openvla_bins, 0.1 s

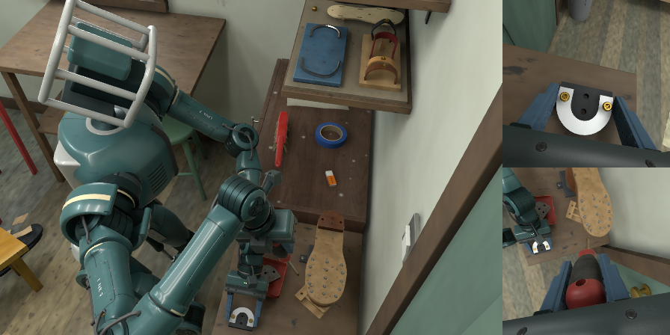R 55 157 872, 34 52 78, 93 -5 -37, 32. L -25 410 1190, -15 99 7, -98 -16 13, 66. Base. Camera 1186, 0 -65 -76

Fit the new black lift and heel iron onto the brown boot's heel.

128 128 128 128 128 128 0 128 128 128 128 128 128 129 128 128 128
